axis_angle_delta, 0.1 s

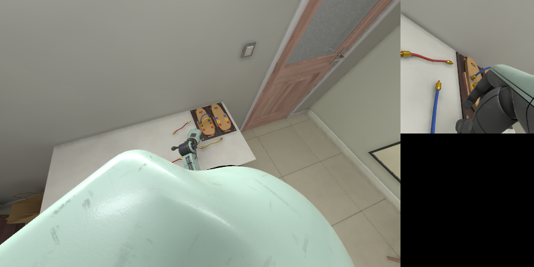R 370 355 886, 22 -4 -98, 80 57 16, 11, tips 19 35 148, 21 77 150, 8 52 89, -13 49 79. Base. Head 43 60. Camera 78 45 1721, 37 34 -87, 68 -74 0

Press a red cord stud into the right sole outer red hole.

position: -3.8 0.3 -0.2; rotation: -0.77 -0.52 0.37 9.6; gripper: 1.1; thumb: 0.0 0.0 0.0; index: 0.0 0.0 0.0; middle: 0.0 0.0 0.0; ring: 0.0 0.0 0.0
base: 0.0 0.0 0.0
